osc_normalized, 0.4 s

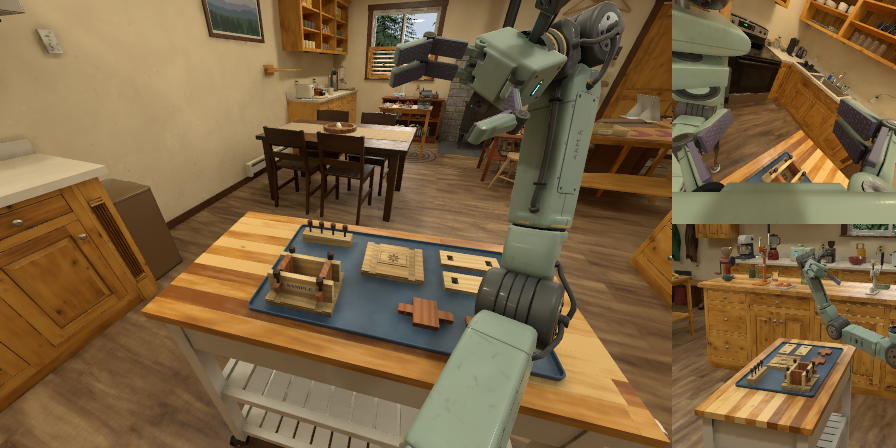R 555 -21 1335, -60 77 -21, 67 63 40, 120. Base. Camera 243 18 1365, 82 17 -55, 20 -98 0

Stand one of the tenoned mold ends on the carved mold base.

[0.095, 0.029, -0.686, -0.417, -0.534, -0.170, -1.00, 0.000, 0.000, 0.000]
